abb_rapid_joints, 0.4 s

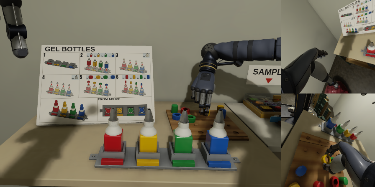R joints 78 61 -85 69 123 -89 -102, 504 -390 53, 0 0 -100, -30 96 0, 29, tips 15 25 124, 24 68 126, 6 68 125, -10 41 57, -22 41 52. L joints 100 53 -67 111 76 -97 53, 523 226 323, 0 0 -100, -100 0 0, 96, tips 15 12 123, 21 -106 124, 4 -106 125, -13 -107 122, -28 -104 102. Torso joints 586. Base. Camera 201 323 351, 62 -72 -31, -75 -66 2
T_ROB_R: MoveAbsJ [77.8,61.5,-85.2,69.1,123.1,-89.4,-102.4], vmax, fine, tool0;
T_ROB_R: g_MoveTo 28.6;
T_ROB_R: Set_thumb [15.0,24.7,124.3];
T_ROB_R: Set_index [23.6,68.5,125.7];
T_ROB_R: Set_middle [5.8,68.0,125.2];
T_ROB_R: Set_ring [-9.8,41.2,56.9];
T_ROB_R: Set_little [-21.7,40.7,51.9];
T_ROB_L: MoveAbsJ [100.2,53.0,-66.5,110.6,75.7,-96.8,53.4], vmax, fine, tool0;
T_ROB_L: g_MoveTo 96.0;
T_ROB_L: Set_thumb [15.1,12.0,123.1];
T_ROB_L: Set_index [21.1,-105.7,124.2];
T_ROB_L: Set_middle [4.0,-106.2,125.3];
T_ROB_L: Set_ring [-12.5,-106.9,121.5];
T_ROB_L: Set_little [-28.1,-104.4,102.2];
Set_torso [586.4];
Set_base [0.0,0.0,0.0];

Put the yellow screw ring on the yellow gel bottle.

T_ROB_R: MoveAbsJ [81.8,54.8,-83.7,77.2,122.2,-92.1,-95.1], vmax, fine, tool0;
T_ROB_R: g_MoveTo 13.8;
T_ROB_R: Set_thumb [16.1,40.6,120.4];
T_ROB_R: Set_index [22.5,58.9,123.5];
T_ROB_R: Set_middle [5.6,59.8,122.4];
T_ROB_R: Set_ring [-9.8,42.6,55.6];
T_ROB_R: Set_little [-21.9,42.2,50.5];
T_ROB_L: MoveAbsJ [100.4,52.9,-66.4,110.3,75.9,-97.1,53.3], vmax, fine, tool0;
Set_torso [584.3];
